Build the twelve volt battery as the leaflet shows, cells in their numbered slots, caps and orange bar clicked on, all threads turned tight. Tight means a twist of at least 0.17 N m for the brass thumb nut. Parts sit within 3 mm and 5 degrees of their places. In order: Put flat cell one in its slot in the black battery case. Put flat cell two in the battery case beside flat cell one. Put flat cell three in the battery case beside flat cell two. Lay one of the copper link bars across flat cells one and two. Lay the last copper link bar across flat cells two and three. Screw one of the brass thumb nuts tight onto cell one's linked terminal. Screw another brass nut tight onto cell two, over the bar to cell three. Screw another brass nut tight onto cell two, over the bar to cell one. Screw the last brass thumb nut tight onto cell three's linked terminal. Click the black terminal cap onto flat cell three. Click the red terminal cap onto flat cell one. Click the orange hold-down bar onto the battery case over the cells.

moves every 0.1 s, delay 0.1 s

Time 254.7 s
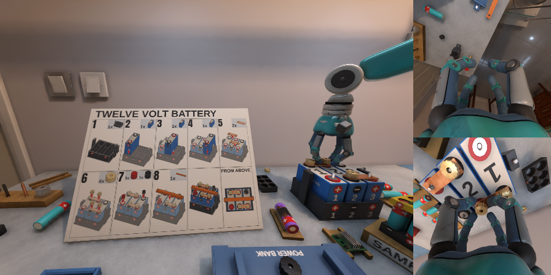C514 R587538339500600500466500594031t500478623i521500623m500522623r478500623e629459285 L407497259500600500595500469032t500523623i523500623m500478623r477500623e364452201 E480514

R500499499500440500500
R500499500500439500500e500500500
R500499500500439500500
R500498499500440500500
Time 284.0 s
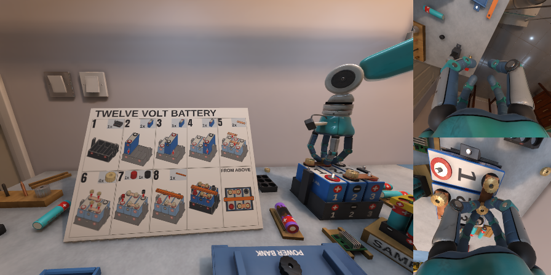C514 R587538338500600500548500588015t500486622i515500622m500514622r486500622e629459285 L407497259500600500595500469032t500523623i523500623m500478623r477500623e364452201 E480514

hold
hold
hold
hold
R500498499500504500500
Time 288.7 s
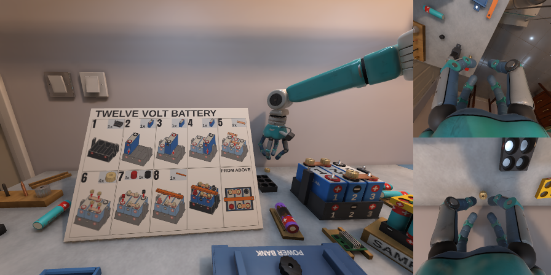C514 R564549373499600508427494568032t500478623i522500623m500523623r477500623e601475309 L407497259500600500595500469032t500523623i523500623m500478623r477500623e364452201 E480514

R499520502
R499522502
R499520501e491509504
R499517500e493507502
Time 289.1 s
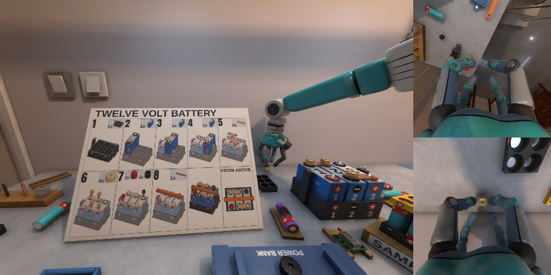C514 R564558374499600508427494568032t500478623i522500623m500523623r477500623e599479310 L407497259500600500595500469032t500523623i523500623m500478623r477500623e364452201 E480514

R500513500
R501512499
hold
R500501499
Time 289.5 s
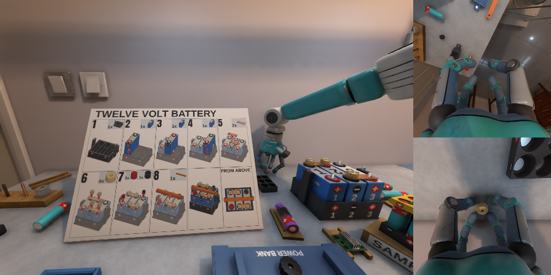C514 R564564374499600508427494568032t500478623i522500623m500523623r477500623e596483311 L407497259500600500595500469032t500523623i523500623m500478623r477500623e364452201 E480514

hold
hold
R500499497498500500500t500503500i497500500m500497500r503500500
R500499495495500500500t500507497i490500496m500490496r510500496
R500499494494500499500t500502500i498500500m500498500r503500500
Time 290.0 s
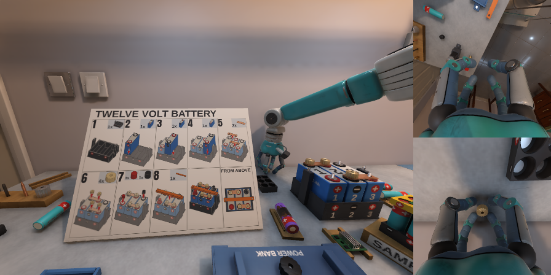C514 R564564374499600506427495568029t500479623i521500623m500522623r479500623e596483311 L407497259500600500595500469032t500523623i523500623m500478623r477500623e364452201 E480514

R500499494495500499500t500507497i490500496m500490496r511500496
R500498496497500500500t500515493i480500489m500479489r522500488
Rt500518490i475500485m500475485r525500484
Rt500495503i506500503m500505503r495500503
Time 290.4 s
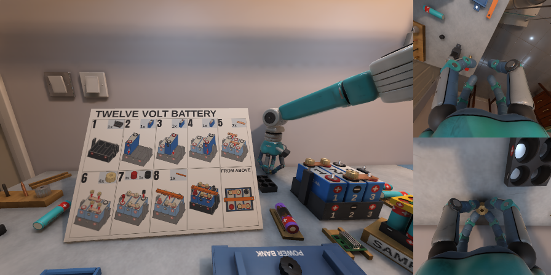C514 R564564372500600500427500568016t500485621i515500621m500515621r485500621e594484311 L407497259500600500595500469032t500523623i523500623m500478623r477500623e364452201 E480514

Rt500493503i507500503m500506503r494500503
Rt500493503i508500503m500507503r493500503
Rt500497501i504500502m500504502r496500501
R501499499t500500499i501500500m500501500r500500499
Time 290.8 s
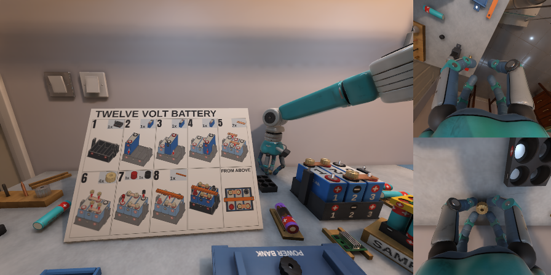C514 R564564372500600500427500568028t500479624i521500624m500521624r479500624e594484311 L407497259500600500595500469032t500523623i523500623m500478623r477500623e364452201 E480514

Rt500501499i498500499m500498499r501500499
R501499500m500498499
Rt500501500r501500500
hold
hold
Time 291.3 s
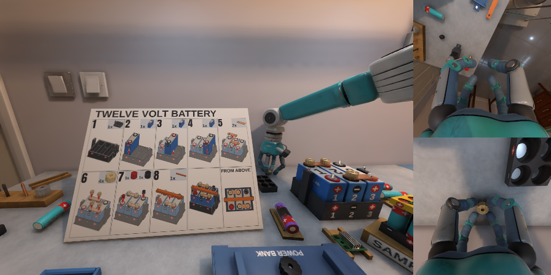C514 R564565372500600500427500568026t500480623i520500623m500520623r480500623e594484311 L407497259500600500595500469032t500523623i523500623m500478623r477500623e364452201 E480514

R500499499
hold
R500500499
R500499499
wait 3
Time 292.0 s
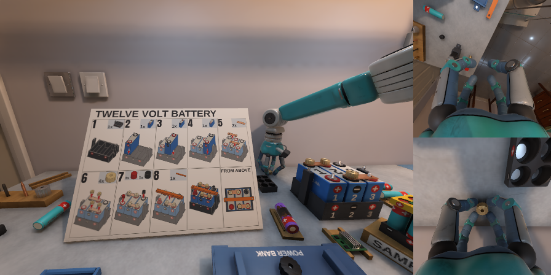C514 R564565372500600500427500568026t500481623i520500623m500520623r481500623e594485311 L407497259500600500595500469032t500523623i523500623m500478623r477500623e364452201 E480514

Rt500504500i496500500m500496500r504500500
Rt500505500i495500500m500495500r505500500
Rt500505500i495500500m500495500r505500500
Rt500503499i495500498m500495498r505500498
Rt500508495i488500493m500487493r512500493
Rt500513492i481500488m500480488r519500488
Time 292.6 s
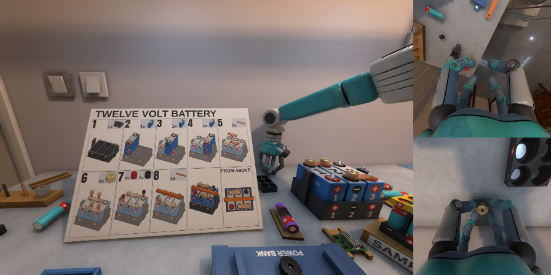C514 R564565372500600500427500568019t500484624i516500623m500517624r484500624e594485311 L407497259500600500595500469032t500523623i523500623m500478623r477500623e364452201 E480514

Rt500513492i481500488m500480488r520500488
Ri482500489m500481489r519500489
Ri482500490
hold
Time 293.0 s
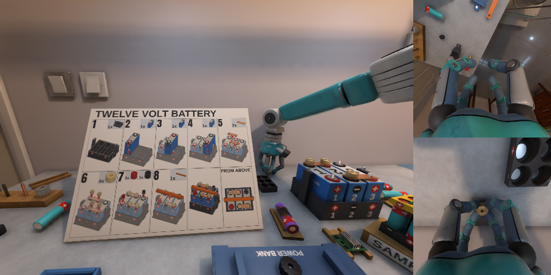C514 R564565372500600500427500568016t500486622i515500622m500515622r485500622e594485311 L407497259500600500595500469032t500523623i523500623m500478623r477500623e364452201 E480514

hold
R500491499
R501483498500499500500
R504475494500490500500
R508470490500478500500
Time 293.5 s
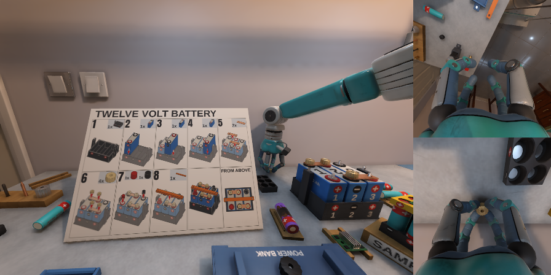C514 R564562372500600500426500568016t500486622i515500622m500515622r485500622e595483311 L407497259500600500595500469032t500523623i523500623m500478623r477500623e364452201 E480514

R511467486500468500500
R513467483500462500500
R514469481500459500500e525478486 Le500501500
R515471480500458500500e523479486
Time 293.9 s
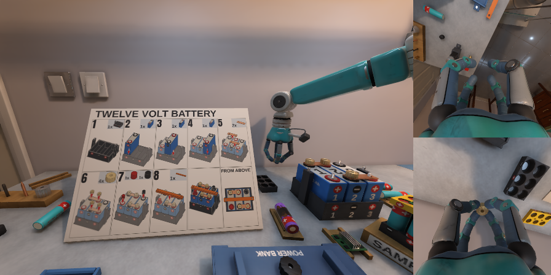C514 R568549366500600500405500531016t500486622i515500622m500515622r485500622e605475307 L407497259500600500595500469032t500523623i523500623m500478623r477500623e364452201 E480514

R516472480499458500500
R518473479499458500500
R519475477500459500500
R519477475500459500500
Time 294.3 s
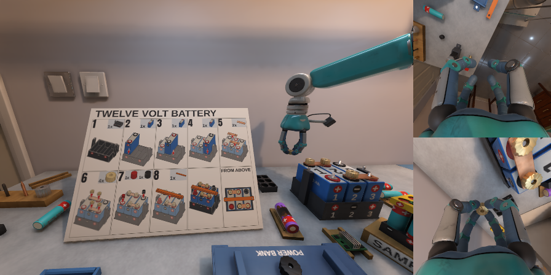C514 R575537358500600500405500470016t500486622i515500622m500515622r485500622e616466300 L407497259500600500595500469032t500523623i523500623m500478623r477500623e364452201 E480514

R520480472499458500500
R521484469499458500500
R523490466500458500500
R523495463500458500500
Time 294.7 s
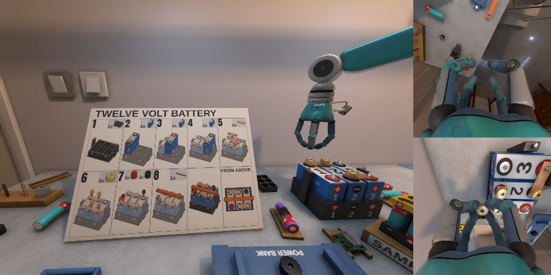C514 R584529346500600500440500420016t500486622i515500622m500515622r485500622e626461289 L407497259500600500595500469032t500523623i523500623m500478623r477500623e364452201 E480514

R522498462499458500500
R521499463499459501500
R520499465499462501500
R518499469500467500500
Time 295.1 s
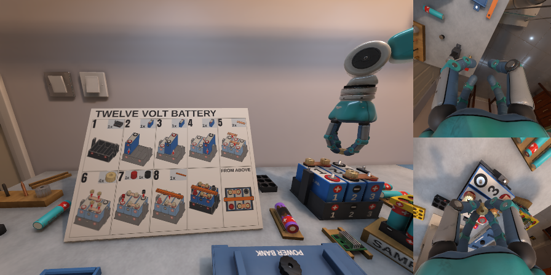C514 R593529331500600500497500400016t500486622i515500622m500515622r485500622e635456274 L407497259500600500595500469032t500523623i523500623m500478623r477500623e364452201 E480514

R513499477500475500500
R508499486499484500500
R504499494
R501499498500498500500
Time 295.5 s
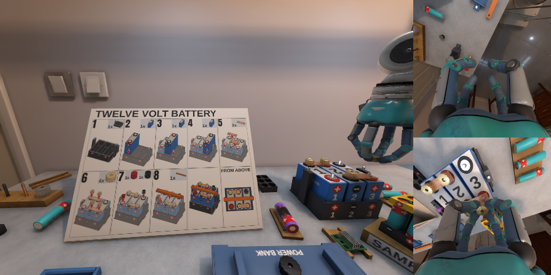C514 R599529321500600500535500406016t500486622i515500622m500515622r485500622e639452264 L407497259500600500595500469032t500523623i523500623m500478623r477500623e364452201 E480514

R500499500
hold
R500500500
R500504500
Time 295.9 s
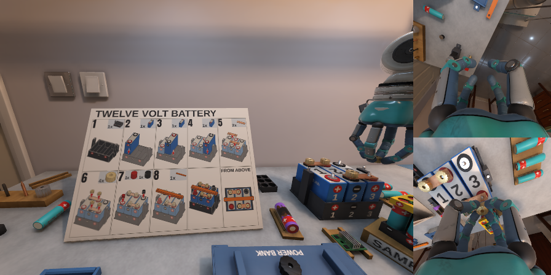C514 R599529320500600500536500407016t500486622i515500622m500515622r485500622e639452264 L407497259500600500595500469032t500523623i523500623m500478623r477500623e364452201 E480514

R501510500
R501514500
R501516500
R500514499
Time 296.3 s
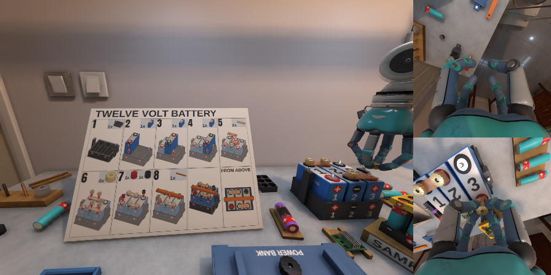C514 R599534321500600500536500407016t500486622i515500622m500515622r485500622e639453265 L407497259500600500595500469032t500523623i523500623m500478623r477500623e364452201 E480514

R500510499
R500505499
hold
hold
hold
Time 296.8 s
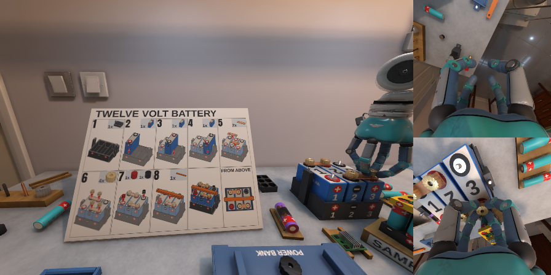C514 R599538321500600500536500407016t500486622i515500622m500515622r485500622e638454267 L407497259500600500595500469032t500523623i523500623m500478623r477500623e364452201 E480514

R501500499500514500500
R501500499500529500500
R500501500500541500500
R500501500500549500500
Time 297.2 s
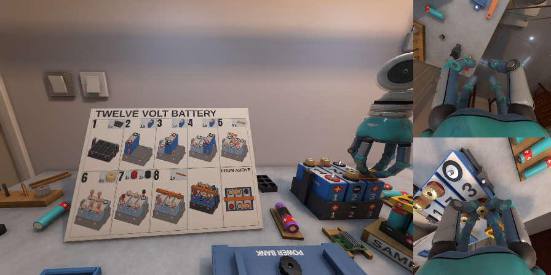C514 R599537321500600500510500400016t500486622i515500622m500515622r485500622e638454267 L407497259500600500595500469032t500523623i523500623m500478623r477500623e364452201 E480514

R500500500500552500500
R500501500500552500500
R500501500500553500500
R500500500500553500500
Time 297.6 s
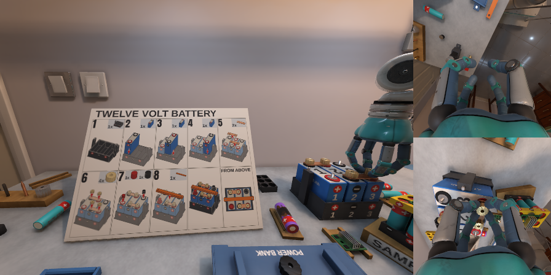C514 R599538321500600500439500421016t500486622i515500622m500515622r486500622e638454267 L407497259500600500595500469032t500523623i523500623m500478623r477500623e364452201 E480514

R500501500500553500500
R500501500500552500500
R500501500500553500500
R501501500500553500500
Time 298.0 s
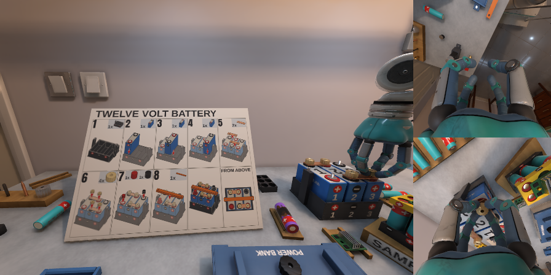C514 R599538321500600501401500485016t500486622i515500622m500515622r486500622e638454267 L407497259500600500595500469032t500523623i523500623m500478623r477500623e364452201 E480514

R501501500500553500500
R501501500500553500500
R501501500500553500500
R501501500500552500500
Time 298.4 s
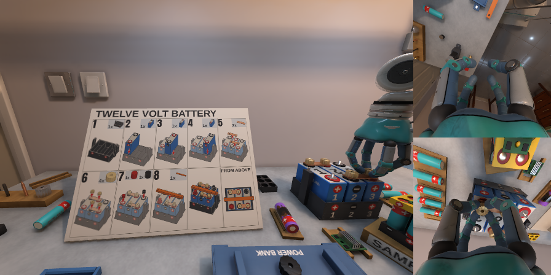C514 R600538321500600500419500559016t500486622i515500622m500515622r486500622e638454267 L407497259500600500595500469032t500523623i523500623m500478623r477500623e364452201 E480514

R501501500500552500500
R501501500500553500500
R501501500500553500500
R501501500500553500500
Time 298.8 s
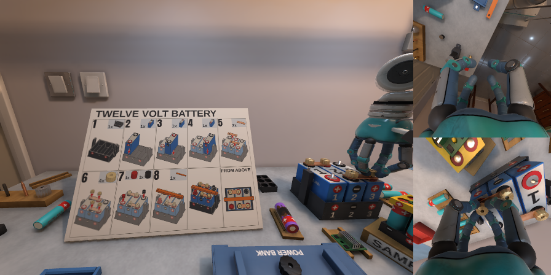C514 R600538321500600500482500598016t500486622i515500622m500515622r486500622e638454267 L407497259500600500595500469032t500523623i523500623m500478623r477500623e364452201 E480514

R501501500500553500500
R501501500500553500500
R501501500500553500500t500512494i483499491m500481489r518499490
R501501500500553500500
